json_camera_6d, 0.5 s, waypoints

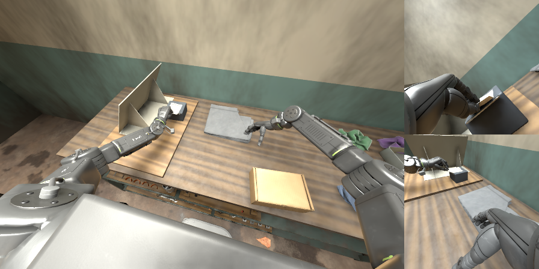R 247 17 664, -40 82 40, -39 -55 74, 81, tips 12 -10 103, 18 89 104, 4 89 105, -11 90 103, -24 88 86. L -187 -134 816, 13 -16 98, -12 98 17, 0, tips 13 -32 104, 20 -40 105, 5 -43 104, -8 -33 55, -18 -33 49. Base. Head 15 53. Camera 1488, 0 -60 -80
{"right": {"position": [0.247, 0.017, 0.664], "rotation": [-0.829, -0.148, -0.539, -0.386, -0.546, 0.744], "gripper": 0.081, "thumb": [0.012, -0.010, 0.103], "index": [0.018, 0.089, 0.104], "middle": [0.004, 0.089, 0.105], "ring": [-0.011, 0.090, 0.103], "little": [-0.024, 0.088, 0.086]}, "left": {"position": [-0.187, -0.134, 0.816], "rotation": [0.984, 0.141, -0.109, -0.120, 0.977, 0.174], "gripper": 0.000, "thumb": [0.013, -0.032, 0.104], "index": [0.020, -0.040, 0.105], "middle": [0.005, -0.043, 0.104], "ring": [-0.008, -0.033, 0.055], "little": [-0.018, -0.033, 0.049]}, "base": [0.000, 0.000, 0.000], "head": [0.254, 0.919]}

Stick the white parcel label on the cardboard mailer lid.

{"right": {"position": [0.247, 0.018, 0.663], "rotation": [-0.829, -0.148, -0.539, -0.386, -0.547, 0.743], "gripper": 0.081, "thumb": [0.013, -0.011, 0.103], "index": [0.018, 0.089, 0.104], "middle": [0.004, 0.089, 0.105], "ring": [-0.011, 0.090, 0.103], "little": [-0.024, 0.088, 0.086]}, "left": {"position": [-0.190, -0.159, 0.757], "rotation": [0.984, 0.142, -0.110, -0.121, 0.977, 0.175], "gripper": 0.000, "thumb": [0.014, -0.042, 0.100], "index": [0.019, -0.038, 0.104], "middle": [0.005, -0.040, 0.103], "ring": [-0.008, -0.033, 0.051], "little": [-0.017, -0.033, 0.045]}, "base": [0.000, 0.000, 0.000], "head": [0.253, 0.919]}
